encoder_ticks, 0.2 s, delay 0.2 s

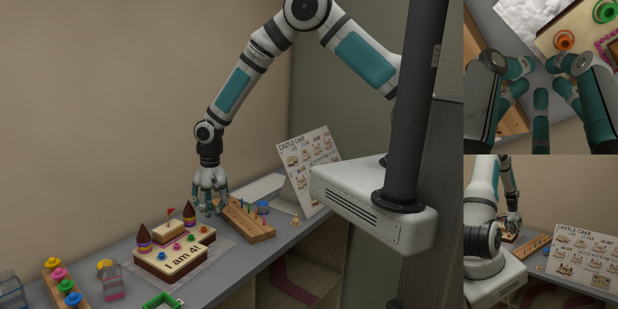R joints -44 41 104 1 35 18, 436 369 957, 0 0 -100, 90 44 0, 27, tips 0 -22 146, 20 -6 147, 13 17 147, -12 17 147, -21 -6 147. Torso joints 809. Camera -439 674 1441, 87 -37 -31, -40 -92 -1
1546,2511,3234,2054,2445,2248,27,0,-22,146,20,-6,147,13,17,147,-12,17,147,-21,-6,147,809

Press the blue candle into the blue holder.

1673,2489,3264,2052,2434,2108,28,0,-22,146,21,-6,147,13,18,147,-12,18,147,-21,-7,147,809
